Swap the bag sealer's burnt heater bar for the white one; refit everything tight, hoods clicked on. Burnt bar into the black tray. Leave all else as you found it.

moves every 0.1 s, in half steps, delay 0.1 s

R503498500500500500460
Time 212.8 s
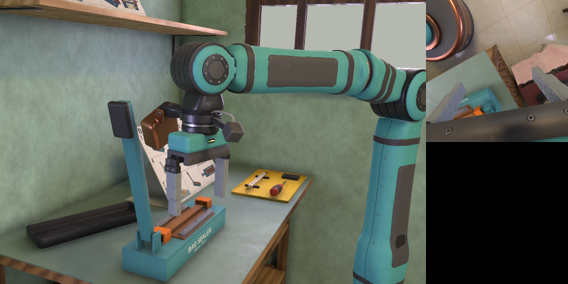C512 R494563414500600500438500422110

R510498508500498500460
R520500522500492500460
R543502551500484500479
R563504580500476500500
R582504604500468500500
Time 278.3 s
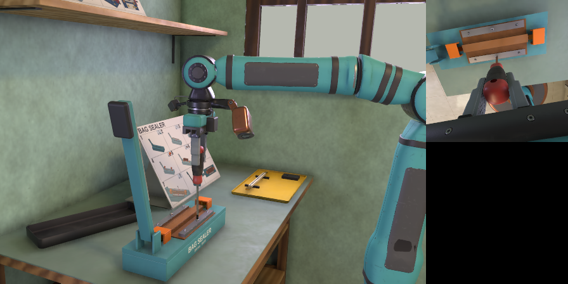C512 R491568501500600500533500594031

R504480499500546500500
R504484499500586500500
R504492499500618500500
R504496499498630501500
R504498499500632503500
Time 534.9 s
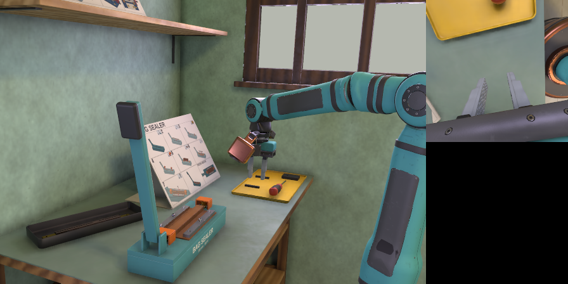C512 R539600578499600500592501462033

R585528611
R579526603503502498500
R564518582
R546512558
R526506530
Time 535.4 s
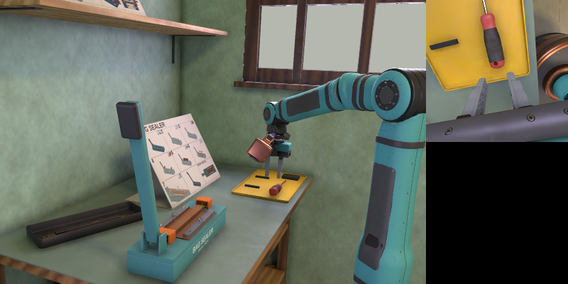C512 R558606603499600499592500460033

hold
hold
hold
hold
hold
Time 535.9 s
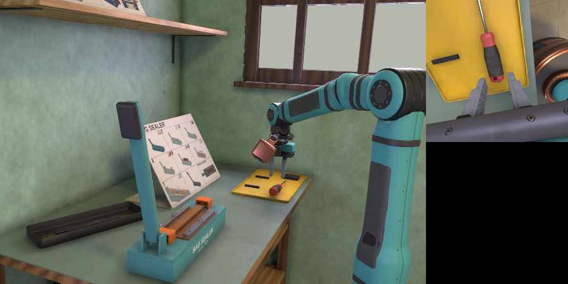C512 R561607607500600500592500460033

R498498497
hold
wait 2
R499514498500500500522
R498532501
R497556502
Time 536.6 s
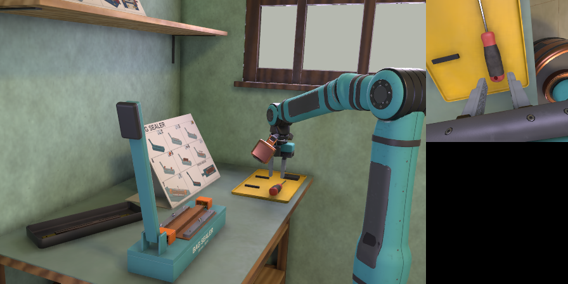C512 R561608607500600500592500460037

R497568502
R498566501
R500554500
R502534499
R500520497
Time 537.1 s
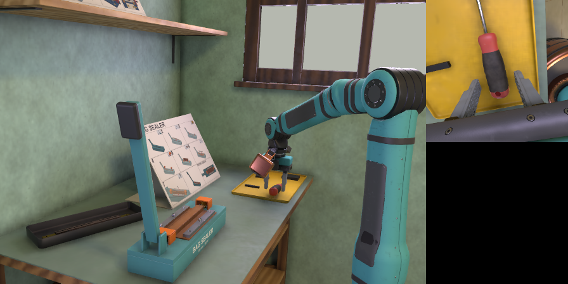C512 R560621608500600500592500460055

R500508497
R499502498
hold
hold
R500498497500500500460
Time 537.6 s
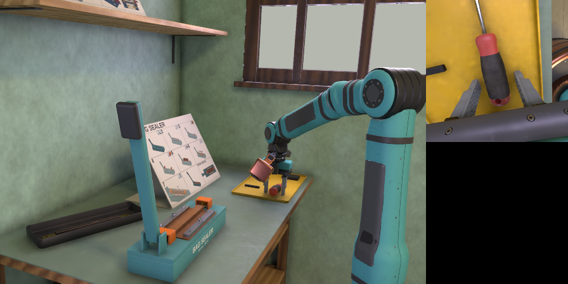C512 R560624608500600500592500460055

R500498497500500500460
R500498497500500500460
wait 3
R500490497
R500478497
R494454499498504501500
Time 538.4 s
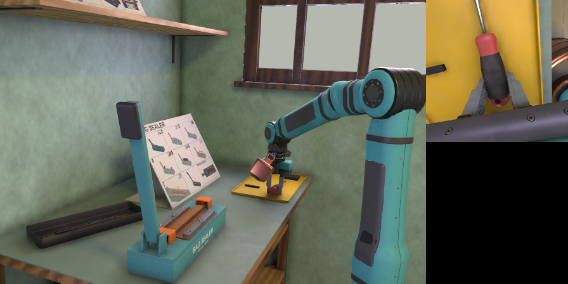C512 R560624608500600500592500460032

R488432501497508502500
R474404501495518503500
R462382505492526506500
R452368504490532507500
R443368503489534508500
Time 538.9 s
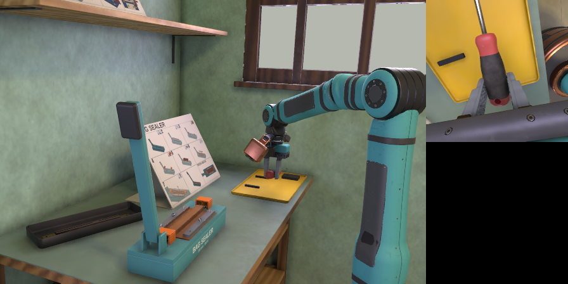C512 R555606609497600496586500450032

R432384489489536508500
R417408475488536511500
R399442453488536511500
R384470435489536512500
R373488423491538511500
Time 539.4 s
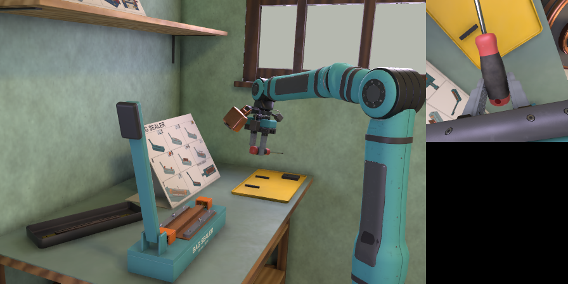C512 R538585605489599489570500428032

R368496419492538513500
R368498419491538516500
R368498419491536516500
R368496419491536516500
R368496419494536516500
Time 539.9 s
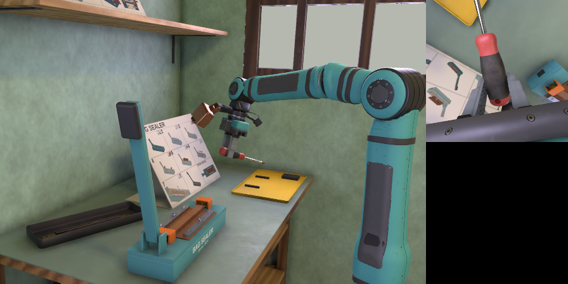C512 R509584588477596488546500411032

R368498419494538516500
R368498419497538517500
R369498421497538517500
R369496421497536517500
R369496421498536518500
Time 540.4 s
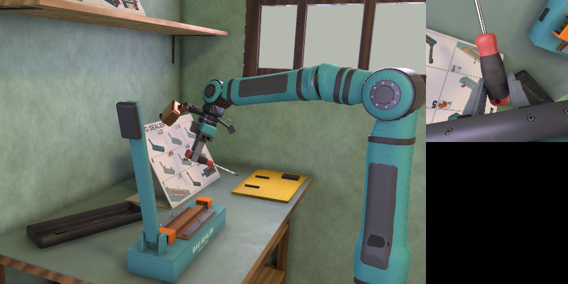C512 R481584571464593493519500402032

R370496422498536518500
R368496424500538517500
R371498424500538517500
R376506421501538516500
R390514416503536518500
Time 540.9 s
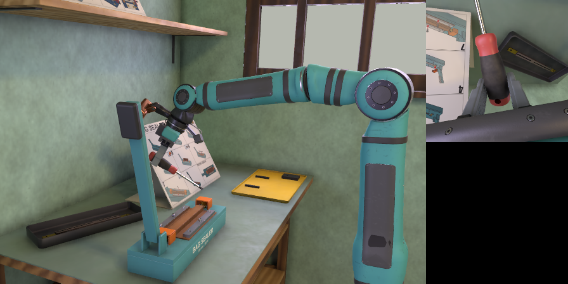C512 R452584554453588504491500400032

R413532410504534517500
R436546408503532515500
R467552418504526512500
R491546438501518509500
R510532462501510504500
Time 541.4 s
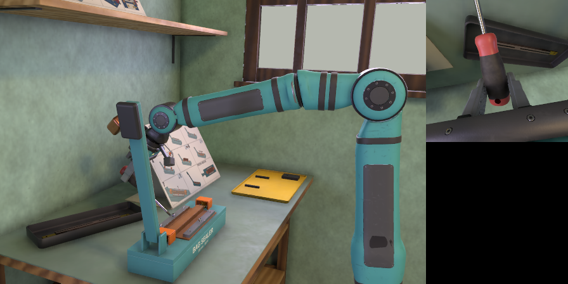C512 R436592536447583519467501406032

R516518481
R511508492
hold
hold
hold
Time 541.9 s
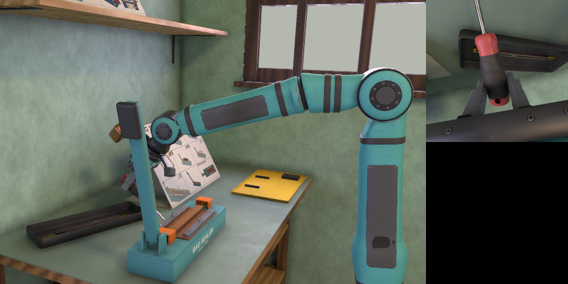C512 R438596532446582521464500407032

hold
hold
R504496499
R507496503
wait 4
R508492497499500496506
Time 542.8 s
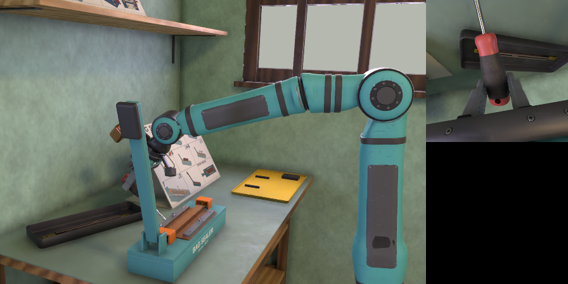C512 R438596533446582521464500407032

R514486495496500491500
R526478492493500483500
R537474486490500475500
R546470482489500471500
R551470482488500469500
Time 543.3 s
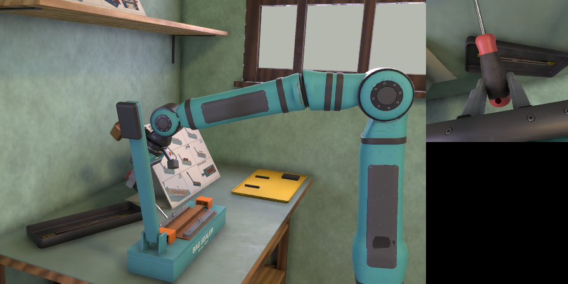C512 R443593531455588517464500407033

R554474479487500468500
R558480479487500468500
R560484478487500468500
R562486476488500469506
R562488476488500469500
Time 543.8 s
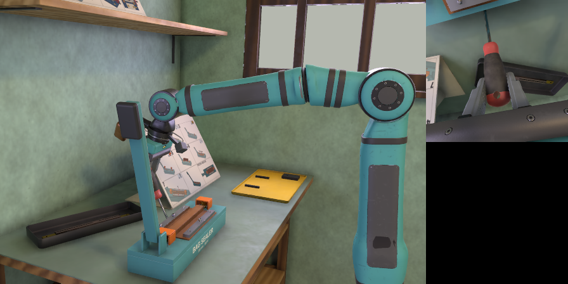C512 R454589526476597509464500407032

R560488478488500469500
R561490479487500468500
R558494479487500468500
R549498483489500471500
R535502488491500477500
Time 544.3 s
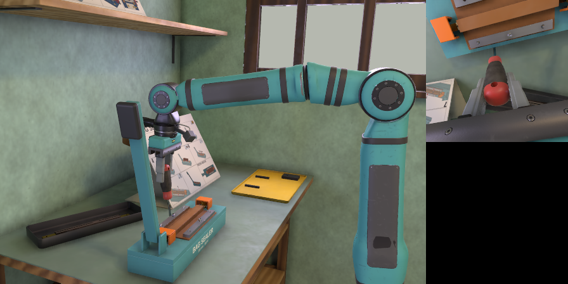C512 R467587522498600501464500407032

R520502493
hold
hold
hold
R503502500499500498490
hold
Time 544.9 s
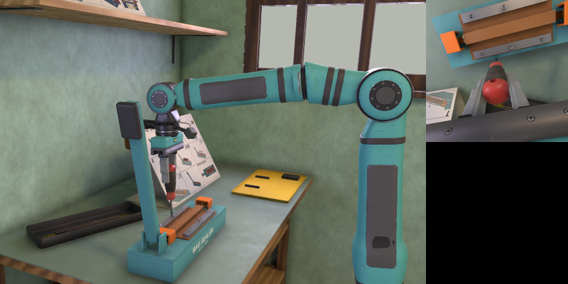C512 R470586521505600498464500407031

hold
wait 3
R500490500
R496476501500496497500
R491452501500484497500
R488438501500464500500
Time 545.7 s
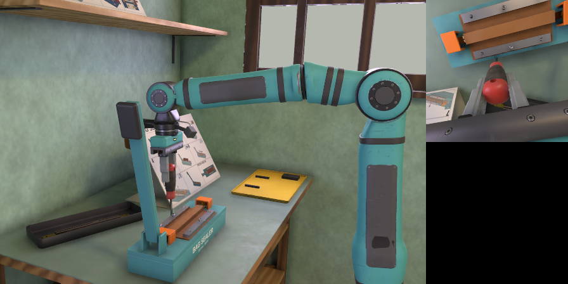C512 R470585521506600497464500407031

R490438497500432503500
R497446492500402503500
R505456489500380503500
R508458490500370503500
R511462492500366503500
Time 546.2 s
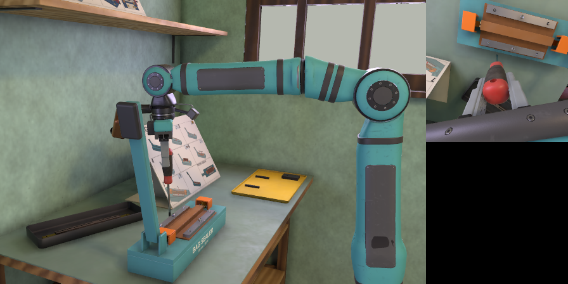C512 R468574520506600501518500402031

R513464494498364504500
R515466494497366502500
R517470493496368501500
R519478489497368500500
R520486483497366500500
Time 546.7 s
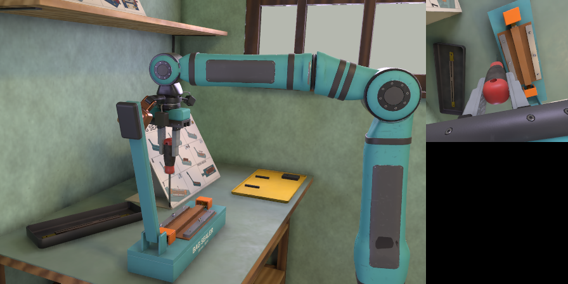C512 R470566518501600503594501465031

R524492478497364500500
R526494477499364498500
R523496477499368498500
R520496479499376498500
R515498482498400497500
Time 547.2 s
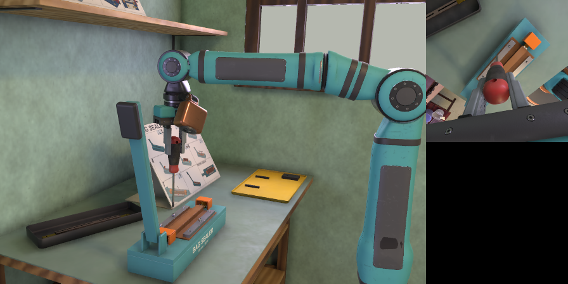C512 R474565514499600501578500562031

R511498488500428497500
R507498493500460497500
hold
hold
hold
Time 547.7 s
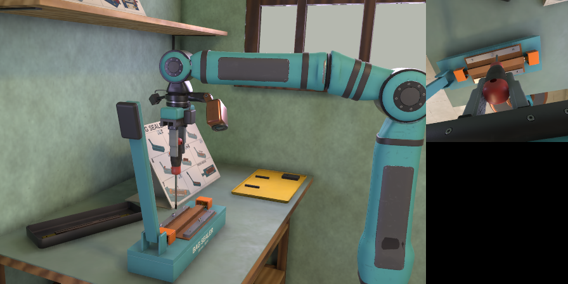C512 R476565511500600500537500593031

R497498485
R492500474
R493502476
R496506488
R500512497500498503500
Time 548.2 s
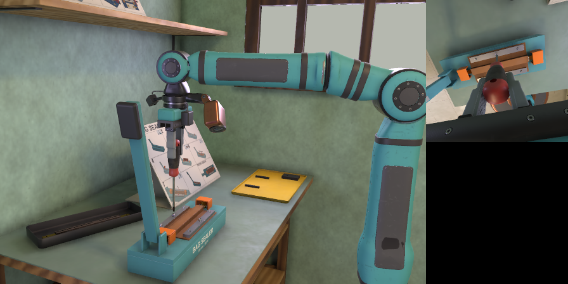C512 R475565508500600500537499593031

R502516499500506503500
R502512499500544500500
R502504499498588501500
R499504498498618501500
R502504499498630501500
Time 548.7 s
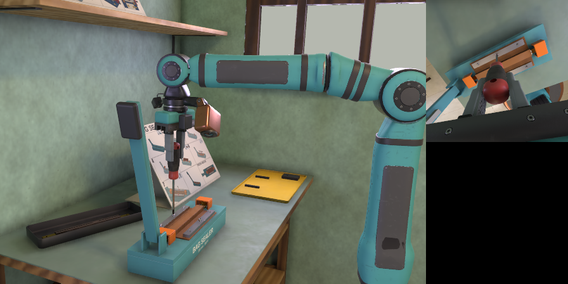C512 R475567508500600501556500583031

R499504498498632501500
R500504500498632501500
R500504500498632501500
R500504500498632501500
R500502500498632501500
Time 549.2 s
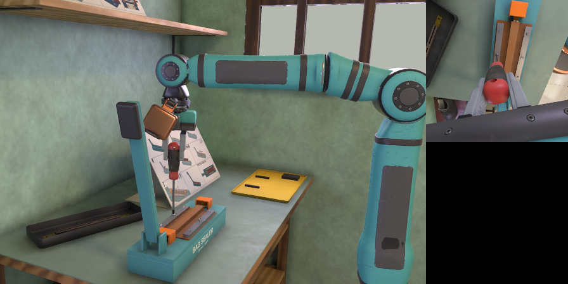C512 R474568507500600500599500488031

R500502500498632501500
R500502500498632501500
R500502500498634501500
R501502502498636501500
R501502502498638501500
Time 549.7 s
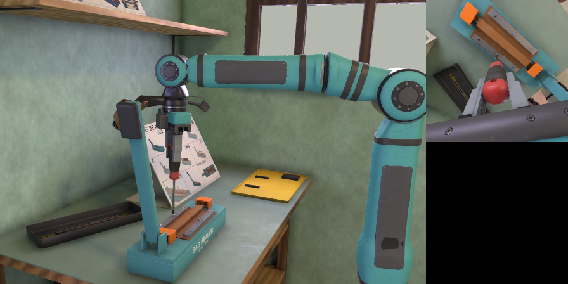C512 R474568508500600500552500414031

R501502502498638501500
R503502500500638500500
R503502500500638500500
R503502500498638501500
R503502500498638501500
